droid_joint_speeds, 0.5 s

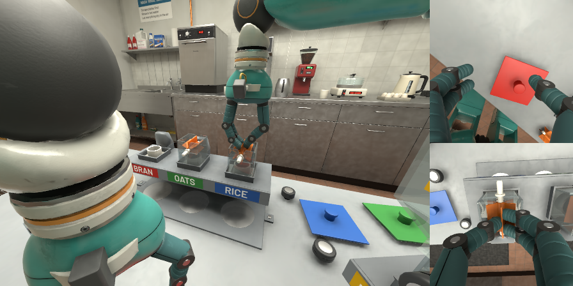R joints 89 35 -70 75 88 -90 -12, 522 -66 209, 0 0 -100, 33 94 0, 0, tips 0 -7 145, 12 8 146, -12 8 146. L joints 72 45 -78 129 -110 86 33, 288 89 110, 1 0 -100, 43 -90 0, 73, tips 0 46 145, 12 -45 147, -12 -45 147. Torso joints 487. Base. Head 0 23. Camera 201 0 341, 92 0 -39, 0 -100 0

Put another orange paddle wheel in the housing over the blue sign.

[-0.01, -0.01, -0.01, 0.00, -0.01, 0.01, 0.00, 1.00, 0.000, -0.015, 0.010, 0.000, 0.010, 0.006, 0.000, 0.008, 0.005, 0.00, 0.00, 0.00, 0.00, 0.00, 0.00, 0.00, 0.42, 0.000, 0.000, 0.000, 0.000, 0.000, 0.000, 0.000, 0.000, 0.000, 0.000, 0.000, 0.000, 0.000, 0.00, 0.00]
